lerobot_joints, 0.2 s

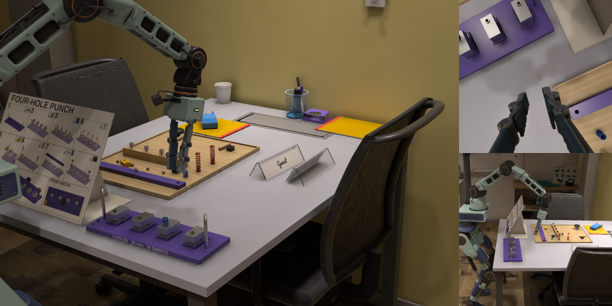R joints 33 49 18 81 -19 67 -4, 508 -210 120, -24 1 -97, 9 100 -1, 28. Torso joints 338. Base. Camera -712 -1403 762, 72 60 -34, 63 -78 -2
{"j1.pos": 33.0, "j2.pos": 48.6, "j3.pos": 18.4, "j4.pos": 81.0, "j5.pos": -19.2, "j6.pos": 66.7, "j7.pos": -4.0, "grip.pos": 20, "t1.pos": 337.7, "forward.pos": 0.0, "left.pos": 0.0, "turn_left.pos": 0.0}

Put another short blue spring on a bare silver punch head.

{"j1.pos": 27.8, "j2.pos": 53.3, "j3.pos": 18.8, "j4.pos": 71.9, "j5.pos": -17.8, "j6.pos": 69.7, "j7.pos": 2.0, "grip.pos": 20, "t1.pos": 336.9, "forward.pos": 0.0, "left.pos": -0.1, "turn_left.pos": 0.0}
